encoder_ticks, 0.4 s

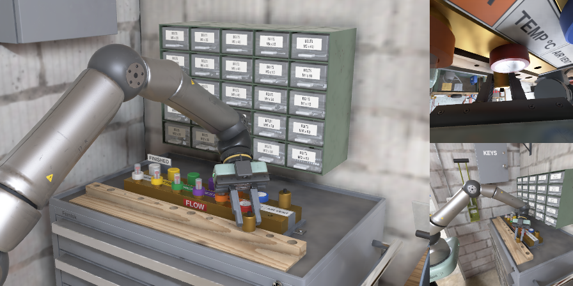R joints 4 47 -2 76 -32 92 -40, 547 -169 38, -53 -51 -68, 69 -72 0, 27. Torso joints 537. Camera -329 -656 493, 81 52 -28, 54 -84 0
2092,2580,2025,2908,1679,3093,1590,27,537

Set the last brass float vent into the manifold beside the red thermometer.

2092,2580,2024,2909,1679,3092,1590,37,537
